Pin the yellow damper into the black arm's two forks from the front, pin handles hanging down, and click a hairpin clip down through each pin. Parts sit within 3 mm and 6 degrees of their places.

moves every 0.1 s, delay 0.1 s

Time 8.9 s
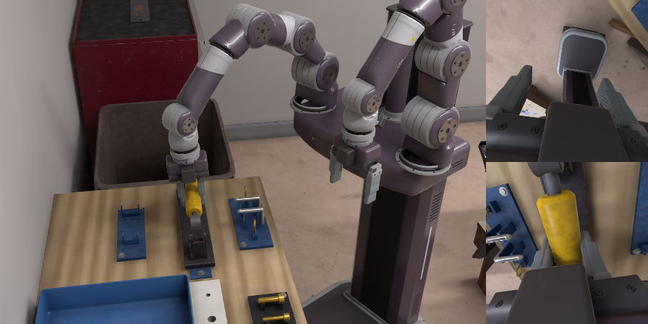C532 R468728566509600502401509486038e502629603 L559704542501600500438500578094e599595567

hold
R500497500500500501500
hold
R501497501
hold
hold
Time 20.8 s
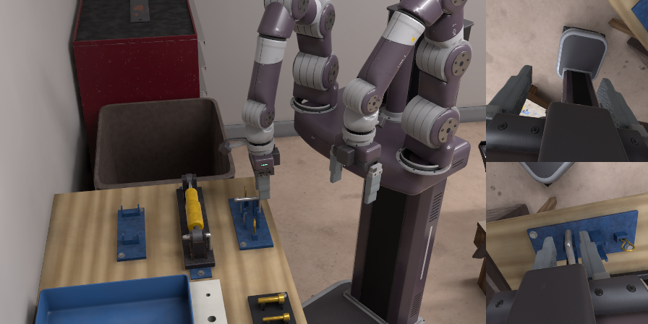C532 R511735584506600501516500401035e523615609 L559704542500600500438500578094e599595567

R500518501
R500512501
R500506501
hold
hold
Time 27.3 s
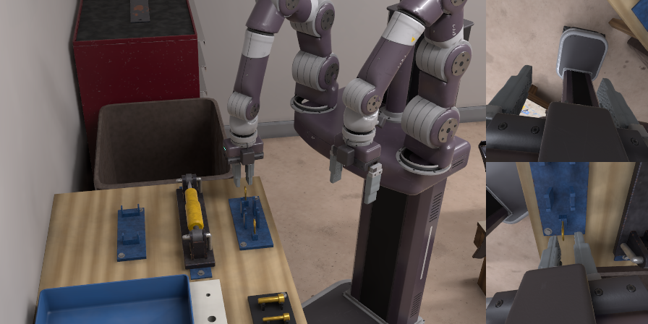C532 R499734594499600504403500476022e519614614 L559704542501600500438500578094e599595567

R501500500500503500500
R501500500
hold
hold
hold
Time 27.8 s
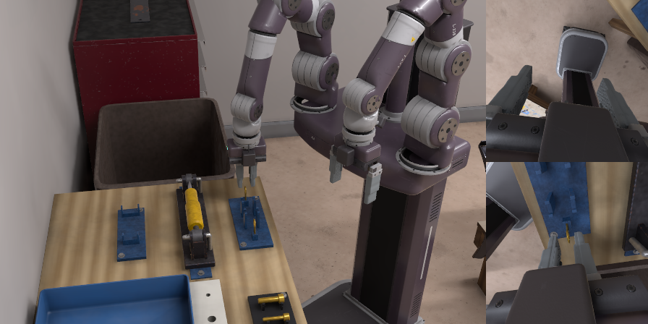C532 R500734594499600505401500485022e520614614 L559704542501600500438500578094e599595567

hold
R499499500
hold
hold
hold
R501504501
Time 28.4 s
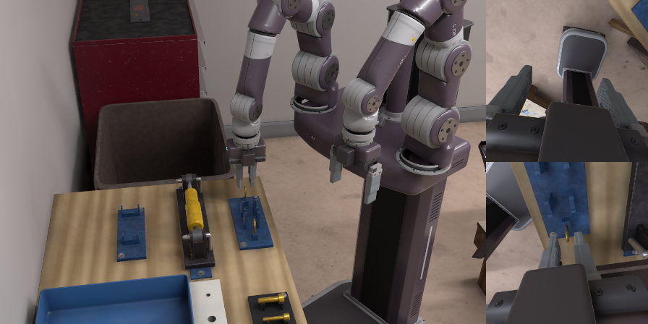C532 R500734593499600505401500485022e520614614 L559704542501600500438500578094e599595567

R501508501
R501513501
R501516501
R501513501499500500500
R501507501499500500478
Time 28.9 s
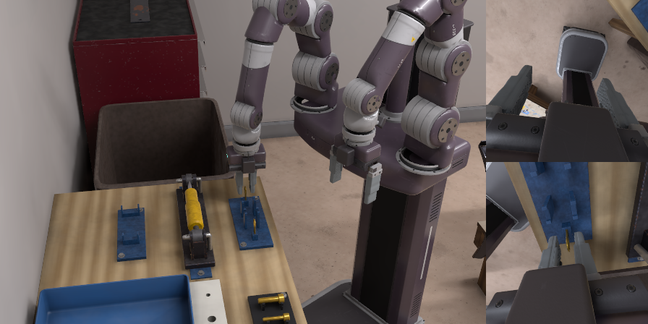C532 R500740594499600505401500485022e517618611 L559704542500600500438500578094e599595567

R501502501
hold
hold
R501498501
R501491501
R500480501
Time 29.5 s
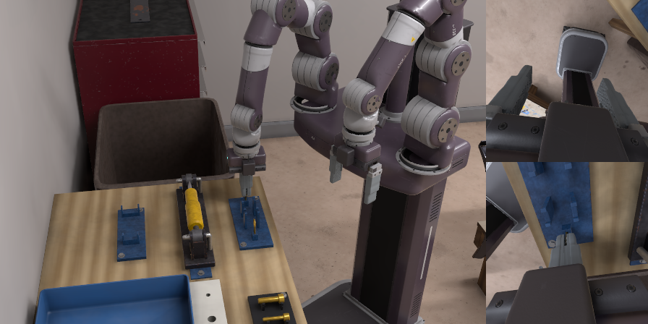C532 R500741594499600504401500485002e516619610 L559704542501600500438500578094e599595567

R498465501
R492454501
R477455504
R459464507
R444479509501501500500
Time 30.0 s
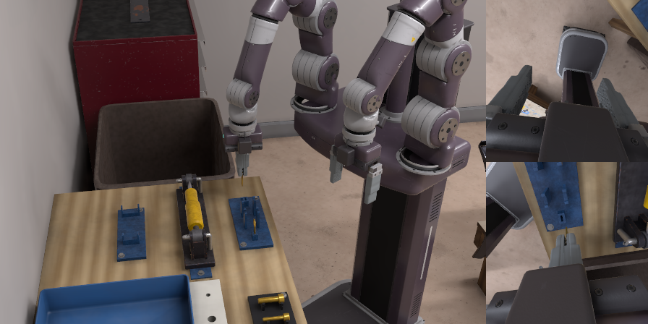C532 R497725594499600503401500485002e522609620 L559704542501600500438500578094e599595567

R436493511
R433502511
R436505511
R451506509
R468506507
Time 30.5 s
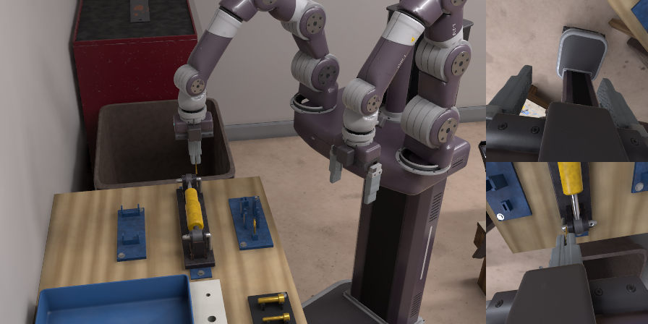C532 R464719599501600504401501485002e507614622 L559704542500600500438500578094e599595567

R484503503
hold
hold
hold
R502503500
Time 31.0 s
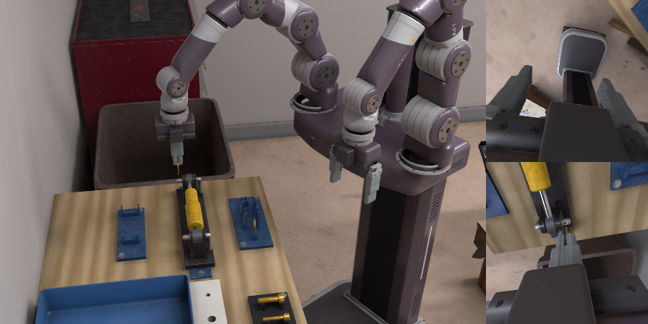C532 R455721600499600504401500485002e501618622 L559704542500600500438500578094e599595567

R503507499
R503510499
R502512500
R501515500
R500517501
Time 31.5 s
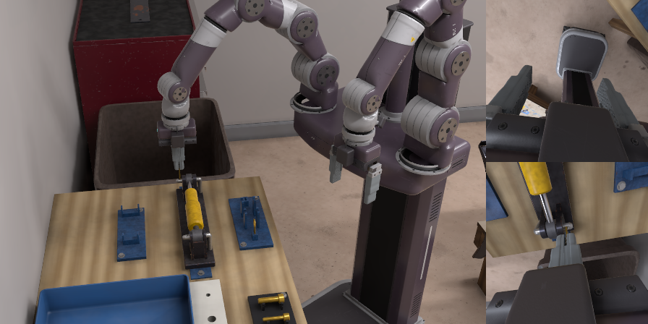C532 R456725600500600504401500485002e500620621 L559704542501600500438500578094e599595567

R500515501
R501512501
R502508500
R502506500
R501501500501500500500
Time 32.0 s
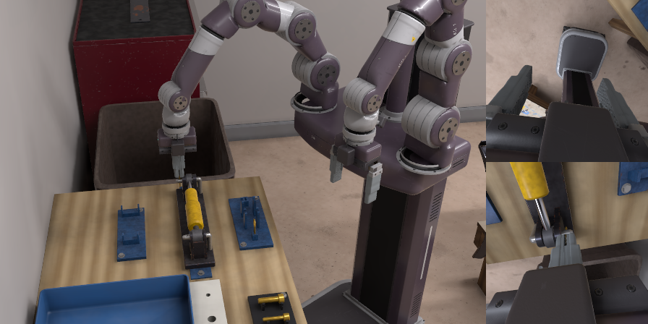C532 R455730600499600504401499485002e497623620 L560704542500600500438500578094e599595567

R501496501
R501495501501500500500
hold
hold
R501500500
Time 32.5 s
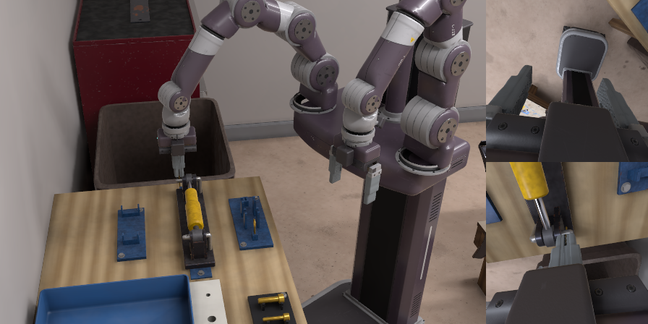C532 R455730600499600505401500485002e498622620 L559704542501600500438500578094e599595567

R501502500
R501503500
R501502501500499500514
hold
R501501501500500500500
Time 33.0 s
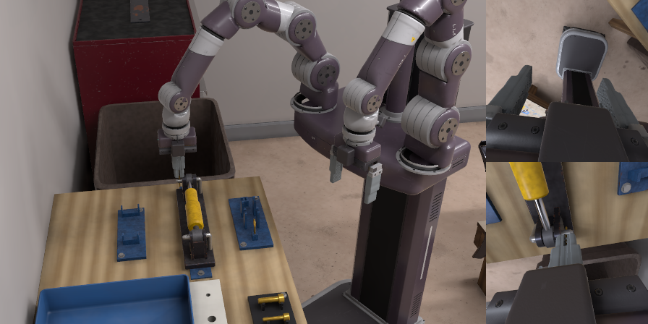C532 R456731600499600505401500485015e498623619 L559704542500600500438500578094e599595567

hold
R501499500
R500493500
R501485500
R504477498
R509476494499500500506
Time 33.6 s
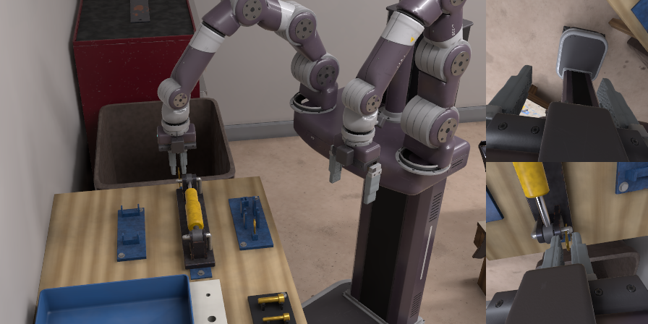C532 R455728600499600505401500485016e499621620 L559704542501600500438500578094e599595567

R519487485498500499500
R529500475497500499500
R540508465496500499500
R549511459494500499500
R553513456493500499500
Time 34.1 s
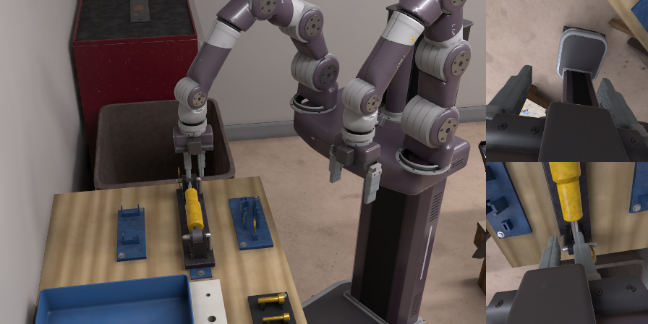C532 R470724588500600501401500485022e507617617 L559704542501600500438500578094e599595567

R553513456493500499500
R553513456494500499500
R551512457494500498500
R545510462494500498500
R536508470495500499500
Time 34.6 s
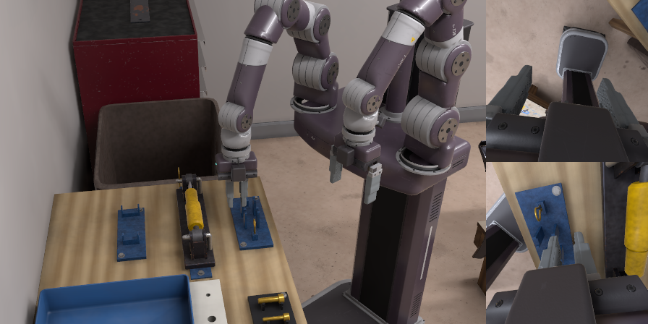C532 R496731565501600491401500485022e518618605 L559704542501600500438500578094e599595567

R524506481496500499500
R513503490
R505500496
hold
hold
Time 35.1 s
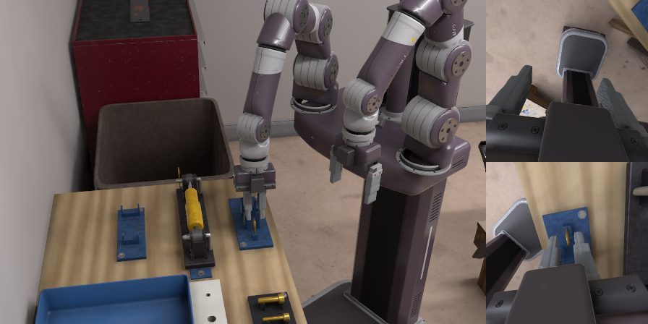C532 R505733558502599487401500485022e523620601 L559704542501600500438500578094e599595567

hold
R501503500
R501508501
R501513501
R501516501
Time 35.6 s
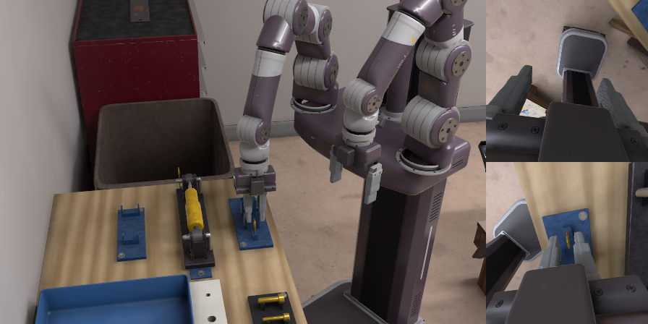C532 R505735557502599486401500485022e522621600 L559704542500600500438500578094e599595567

R501513501
R501507501499500500478
hold
R500500501500500500500
hold
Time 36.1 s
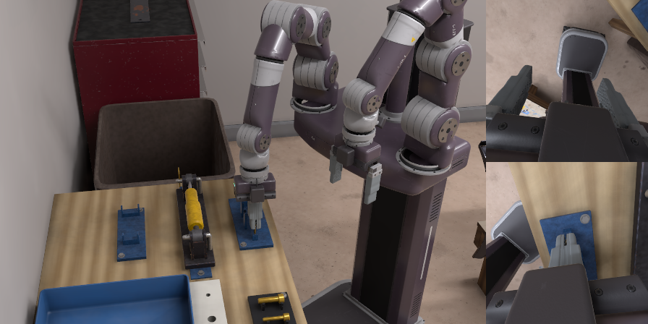C532 R506740558502599486401500485002e521624597 L559704542501600500438500578094e599595567

R500498501
R501491501
R500480501
R498465500
R493454498
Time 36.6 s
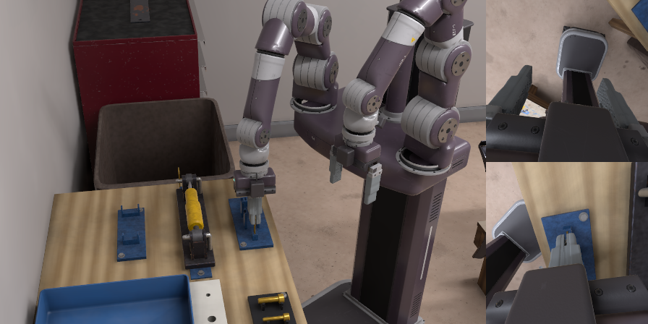C532 R505735558502599486401500485002e522622599 L559704542501600500438500578094e599595567

R479455492
R462464485
R448480479
R440493476
R438502475
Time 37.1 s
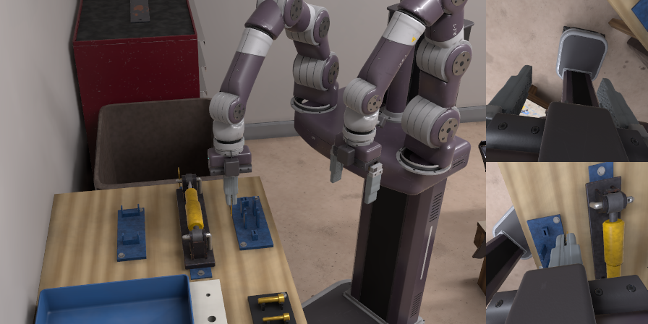C532 R488718550503599487401501485002e519617603 L559704542500600500438500578094e599595567

R442505477
R456506483
R471505490
R485503495
hold
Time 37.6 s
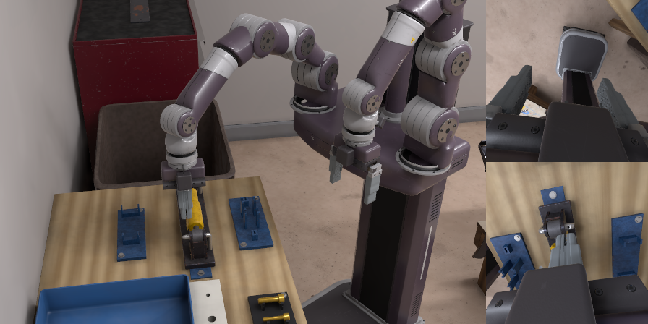C532 R465720541503599486401501485002e504632596 L559704542500600500438500578094e599595567

hold
hold
R502504500
R504507500
R503510500
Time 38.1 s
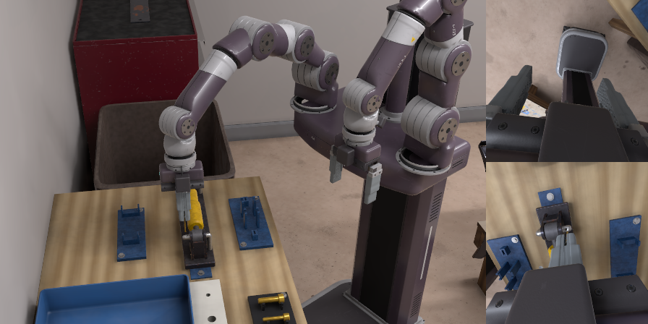C532 R464721540502599486401500485002e503633595 L559704542501600500438500578094e599595567

R502511500
R501515501
R501517501
R500516501
R500513501
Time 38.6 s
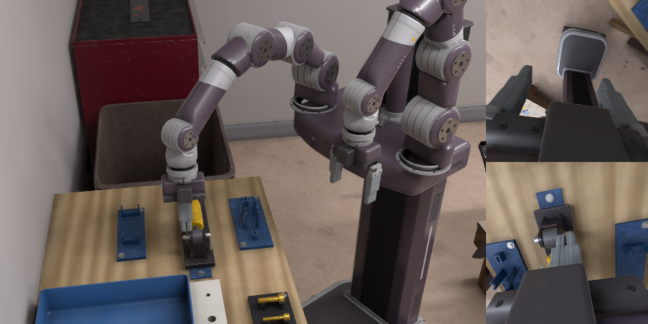C532 R465729540503599486401500485002e502637594 L559704542501600500438500578094e599595567

R501508501
R501506501
R501501501502500500500
R501497501
R501495501
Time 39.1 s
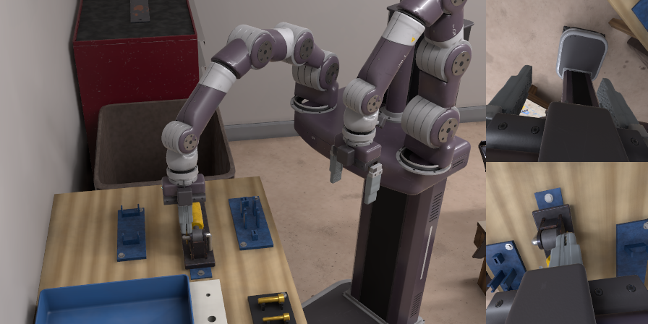C532 R465730540502599486401500485002e502638593 L559704542501600500438500578094e599595567

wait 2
R501497501
hold
R501500501
R501502500
R501503501
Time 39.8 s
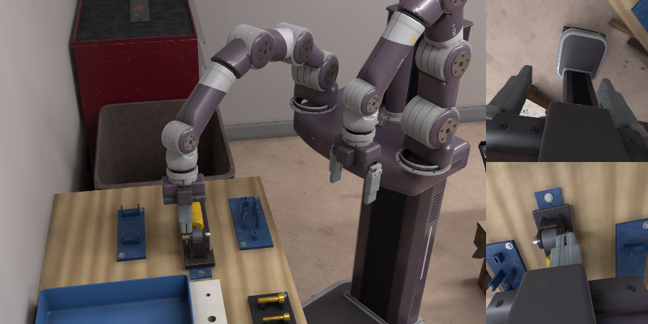C532 R465729540502599487401500485002e502637593 L559704542501600500438500578094e600595568

R501502501501500500514
hold
hold
hold
R501498501
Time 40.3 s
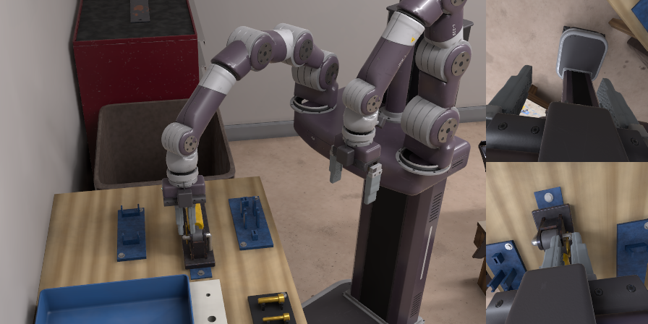C532 R465730540502599488401500485016e502638593 L559704542501600500438500578094e599595567

R501491500
R500483500
R500476501
R502473504500500500540
R509476513499500500540
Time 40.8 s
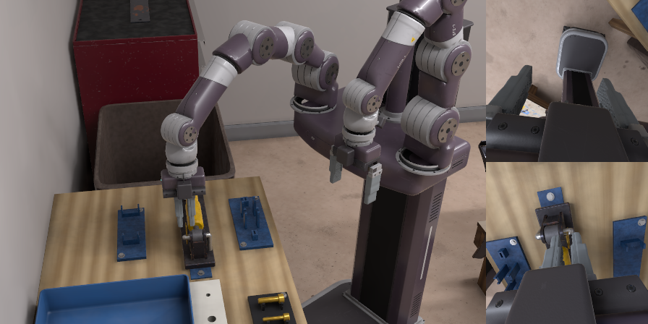C532 R465723540502599488401500485016e503635594 L559704542501600500438500578094e599595567

R518481523500500500540
R525482533500500500540
R529480538500500500538
R529480539
R526483535500500499500
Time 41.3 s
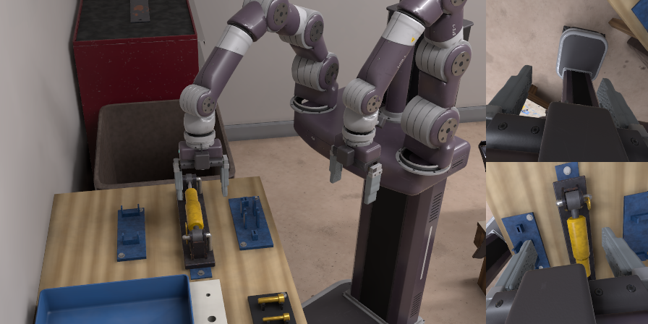C532 R476713555501599487401499485094e511619604 L559704542501600500438500578094e599595567

R517489523
R508494512
hold
hold
hold
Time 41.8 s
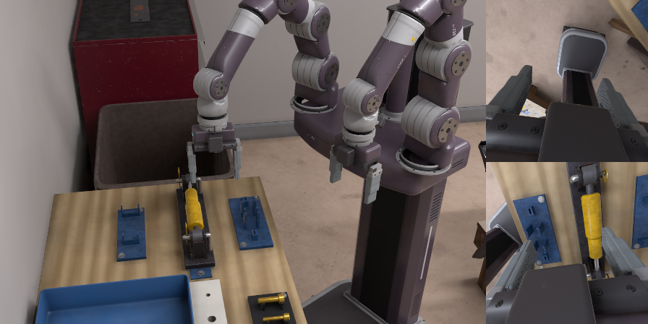C532 R482709563502599487401500485094e518612613 L559704542501600500438500578094e599595567

R502499501
hold
R501499501
hold
hold
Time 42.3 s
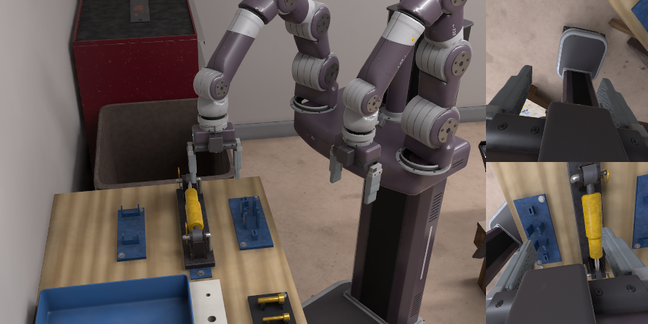C532 R482709563502599487401500485094e518612613 L559704542501600500438500578094e599595567

hold
hold
hold
hold
hold
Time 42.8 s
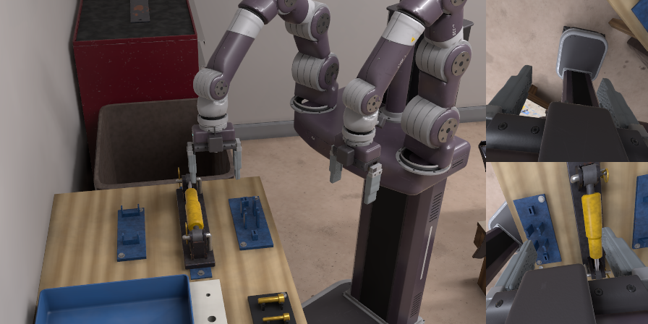C532 R482709563502599487401500485094e518612613 L559704542501600500438500578094e599595567

done
